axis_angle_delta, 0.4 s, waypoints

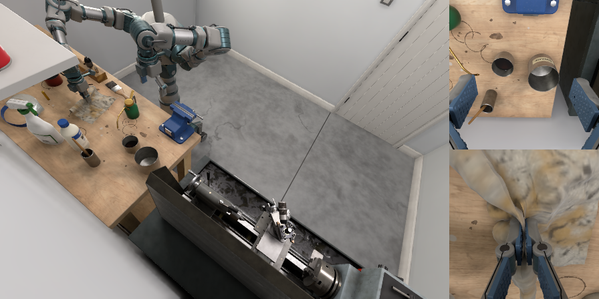R 517 -71 932, 0 0 -100, -21 98 0, 2. L 411 381 1232, 0 0 -100, 0 100 0, 96. Base. Camera 811 923 1837, -50 -22 -84, -59 80 15

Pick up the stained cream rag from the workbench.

right position: -0.2 -1.8 11.3; rotation: 0.06 -0.90 -0.43 1.1; gripper: 0.0
left position: 0.0 0.0 0.0; rotation: 0.57 -0.82 0.02 0.1
